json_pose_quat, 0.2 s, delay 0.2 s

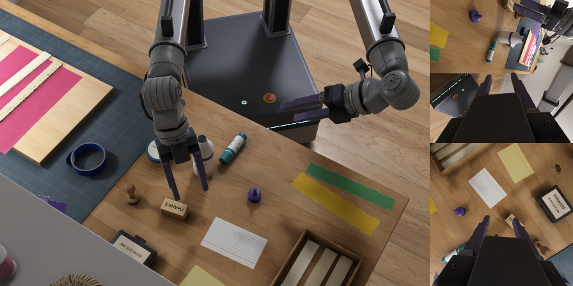R 884 -349 89, 38 11 -92, 12 -99 -7, 52. L 788 -102 167, -41 -70 -59, -7 -62 78, 44. Camera 1498 -409 1116, -57 11 -81, 21 98 -2
{"right": {"position": [0.884, -0.349, 0.089], "rotation": [0.047, -0.978, -0.052, -0.195], "gripper": 0.052}, "left": {"position": [0.788, -0.102, 0.167], "rotation": [0.419, 0.883, -0.122, -0.173], "gripper": 0.044}}

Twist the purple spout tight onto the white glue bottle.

{"right": {"position": [0.894, -0.274, 0.077], "rotation": [-0.005, -0.887, -0.444, -0.128]}, "left": {"position": [0.788, -0.102, 0.168], "rotation": [0.418, 0.883, -0.122, -0.173]}}
